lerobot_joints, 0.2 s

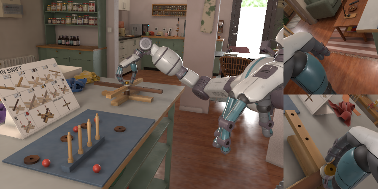R joints 3 66 77 84 73 -91 -17, 415 -917 961, -1 -1 -100, 97 -26 -1, 34, tips 21 31 153, 34 85 154, 9 86 154. L joints 145 54 -75 132 82 -97 77, 585 138 1089, 0 0 -100, -100 0 0, 119, tips 21 14 152, 30 -130 154, 6 -130 154. Torso joints 274. Base. Camera 1025 494 1331, -43 -86 -28, -90 44 3
{"right_j1.pos": 3.2, "right_j2.pos": 66.2, "right_j3.pos": 76.6, "right_j4.pos": 84.5, "right_j5.pos": 72.9, "right_j6.pos": -90.6, "right_j7.pos": -17.3, "right_grip.pos": 28, "right_thumb_x.pos": 21.3, "right_thumb_y.pos": 31.0, "right_thumb_z.pos": 152.6, "right_index_x.pos": 34.2, "right_index_y.pos": 84.8, "right_index_z.pos": 154.3, "right_middle_x.pos": 9.0, "right_middle_y.pos": 85.6, "right_middle_z.pos": 154.5, "left_j1.pos": 144.8, "left_j2.pos": 53.9, "left_j3.pos": -74.5, "left_j4.pos": 132.4, "left_j5.pos": 82.1, "left_j6.pos": -97.4, "left_j7.pos": 76.6, "left_grip.pos": 100, "left_thumb_x.pos": 21.5, "left_thumb_y.pos": 13.6, "left_thumb_z.pos": 151.9, "left_index_x.pos": 29.9, "left_index_y.pos": -129.6, "left_index_z.pos": 153.6, "left_middle_x.pos": 5.8, "left_middle_y.pos": -130.1, "left_middle_z.pos": 154.5, "t1.pos": 273.6, "forward.pos": 0.0, "left.pos": 0.0, "turn_left.pos": 0.0}

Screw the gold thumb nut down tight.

{"right_j1.pos": 5.2, "right_j2.pos": 71.4, "right_j3.pos": 73.7, "right_j4.pos": 71.8, "right_j5.pos": 88.0, "right_j6.pos": -97.6, "right_j7.pos": -46.2, "right_grip.pos": 28, "right_thumb_x.pos": 21.1, "right_thumb_y.pos": 30.7, "right_thumb_z.pos": 152.6, "right_index_x.pos": 34.2, "right_index_y.pos": 85.0, "right_index_z.pos": 154.3, "right_middle_x.pos": 9.0, "right_middle_y.pos": 85.7, "right_middle_z.pos": 154.4, "left_j1.pos": 144.8, "left_j2.pos": 53.8, "left_j3.pos": -74.6, "left_j4.pos": 132.4, "left_j5.pos": 82.0, "left_j6.pos": -97.5, "left_j7.pos": 76.5, "left_grip.pos": 100, "left_thumb_x.pos": 21.5, "left_thumb_y.pos": 13.6, "left_thumb_z.pos": 151.9, "left_index_x.pos": 29.9, "left_index_y.pos": -129.6, "left_index_z.pos": 153.6, "left_middle_x.pos": 5.8, "left_middle_y.pos": -130.1, "left_middle_z.pos": 154.5, "t1.pos": 273.6, "forward.pos": 0.0, "left.pos": 0.0, "turn_left.pos": 0.0}
